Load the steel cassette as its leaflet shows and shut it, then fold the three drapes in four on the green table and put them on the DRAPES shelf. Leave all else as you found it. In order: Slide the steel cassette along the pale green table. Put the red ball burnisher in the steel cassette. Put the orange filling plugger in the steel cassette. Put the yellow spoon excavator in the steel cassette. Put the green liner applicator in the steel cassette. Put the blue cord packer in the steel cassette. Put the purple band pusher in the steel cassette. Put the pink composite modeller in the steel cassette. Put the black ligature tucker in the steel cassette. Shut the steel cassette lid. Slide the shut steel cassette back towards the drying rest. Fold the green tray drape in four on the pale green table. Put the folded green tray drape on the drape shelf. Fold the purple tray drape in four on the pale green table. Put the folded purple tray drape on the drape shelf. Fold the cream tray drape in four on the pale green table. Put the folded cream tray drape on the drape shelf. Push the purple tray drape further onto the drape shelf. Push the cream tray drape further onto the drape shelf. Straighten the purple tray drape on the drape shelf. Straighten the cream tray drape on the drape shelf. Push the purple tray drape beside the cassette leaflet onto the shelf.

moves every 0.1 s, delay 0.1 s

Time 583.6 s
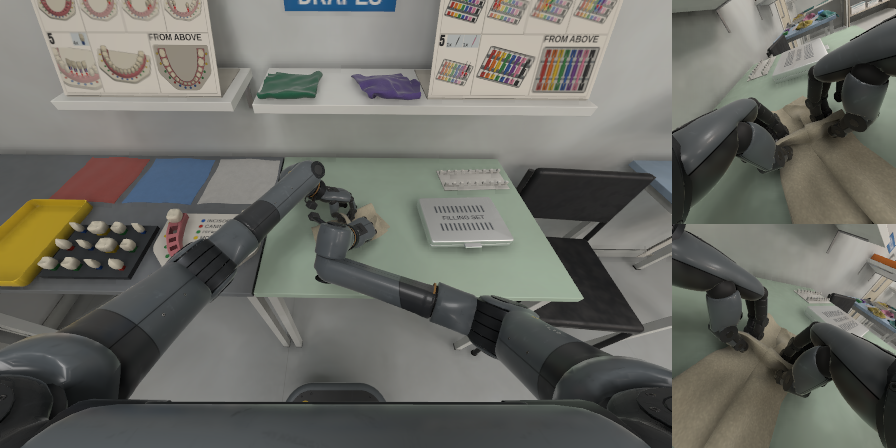C552 R514654360496596527582488556002t518541621i525560624m506558623r486543557e569608280 L505655378520596482410511457001t518459621i525442623m506442622r486457557e442593298 E500552

R500495500m500497499 L499495500i500505499m500504499
R500492500t500508498i500495499 L499492500t500497500i500503500m500502500
R500491500m500496499 L499490500t500501501i500501500m500500501
R500490500i500494499 L500489500i500502499m500501500
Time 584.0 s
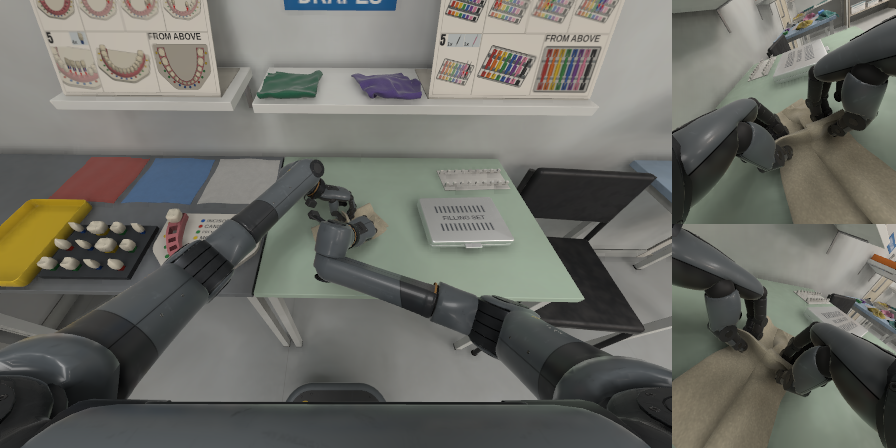C552 R514652360495596527582488556001t518541621i525559624m506558623r486543557e569608279 L504653378520596482410510457000t518459621i525442624m506443623r486457557e440593298 E500552

R501489500t501508497i499493498m500495498 L500489500t500499500m500502500
R501489500t501509497 L500488500i500502500
R500490500i499493498m500495498 L500489500r500500501
L500494500
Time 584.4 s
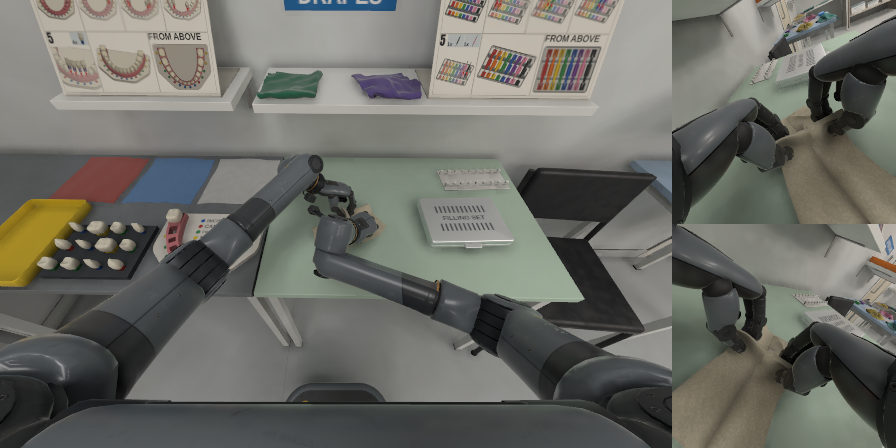C552 R514647360495596527582488557000t518541622i525559624m506557623r486543557e570607280 L504648378520596482410510457001t518461622i524443624m506444624r486457557e438593298 E500552

R500498500 L500498500t500497499m500502499
Rt501510496i499492497m500495498 Li500502499
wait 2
R500498499t501511496m500494498 L500497500
R500494499501500500500 L500494500t500496499
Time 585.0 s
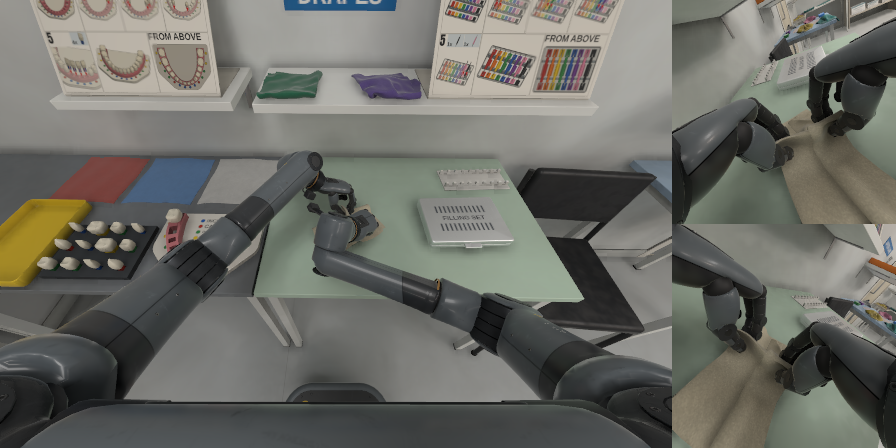C552 R514646360495596527582488557000t518541622i525559624m506557623r486543557e570607280 L504646378520596482410510457001t518461622i524443624m506444624r486457557e438593298 E500552

R500490500 L500490500499500499500r500500499
R500488500501500500500i499492497m500494497 L500488500
R500484499501500501500e505496503 L500484501499500499500
R500481499501500501500 L499481501498500499500
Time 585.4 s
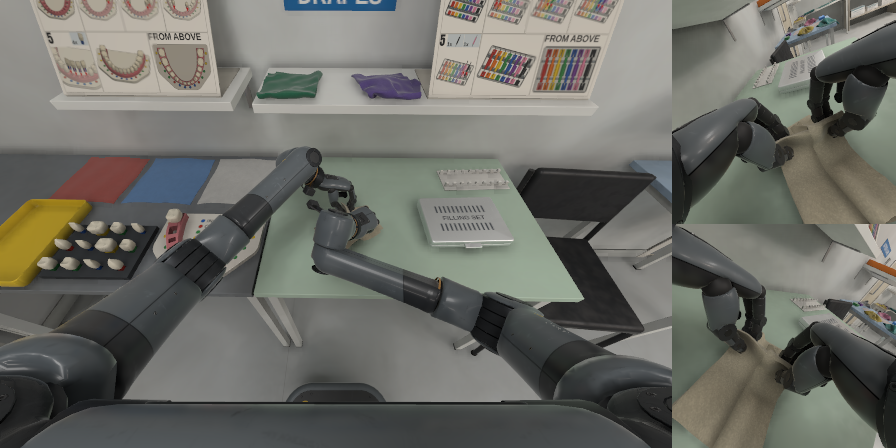C552 R514642360495596528582488556000t518541622i525559624m506556624r486543557e570607280 L504643378521596481410511457000t518460622i524443624m506444624r486457557e437593298 E500552

R500480499501500501500 L499479501
R501481499502500501500 L499480500499501499500
R501483500 L499483500i500503499m500502499
R500486500501500500500 L500486501499500500500t500494498i500504499m500503499
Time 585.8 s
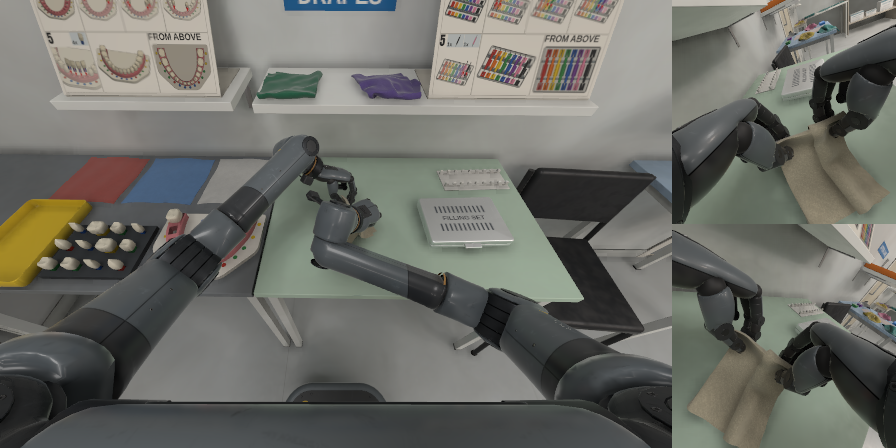C552 R514634359493595530582488556000t518541622i525559624m506556624r486543557e572606282 L504634378522595479410511457000t518460622i524443624m506444624r486457557e435591299 E500552

R500490499 L500490501498499500500t500496498i500503499m500502499
R500493499 L499493500t500496499
R500496500 L499496500
Lt500494498i500503499m500503499
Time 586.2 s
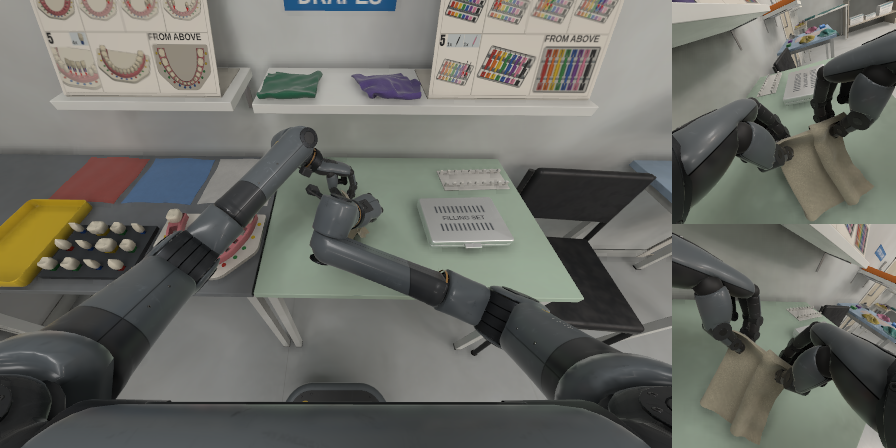C552 R514629359493595531582488556000t518541622i525559624m506556624r486543557e572605282 L504629378522595477410511457000t518461622i524443624m506444623r486457557e435590300 E500552

Lt500496499m500502500
hold
Lm500502499
hold
R500499499 L500498500
R500495500500499500500 L500495499
